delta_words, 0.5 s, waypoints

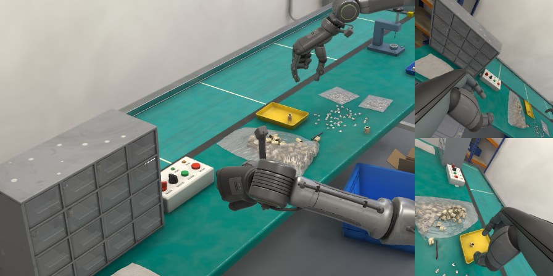R 298 879 1914, 0 100 0, -100 0 -8, 27, tips 18 25 148, 18 87 149, 7 52 89, -12 48 79, -25 46 71. L 75 774 1198, 37 40 84, 91 -36 -23, 23, tips 18 -27 148, 18 -84 149, 7 -52 88, -12 -48 79, -25 -46 71. Camera 1050, -1 50 87, 100 3 0

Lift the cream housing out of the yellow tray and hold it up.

R left 45 down 69 away 26 ccw 2 open 1t500500500i500500500m500500500r500500501l500500500 L right 20 up 24 away 107 tipaway 34 tipright 15 open 1t500501500i499499500m500500500r500500500l500500500
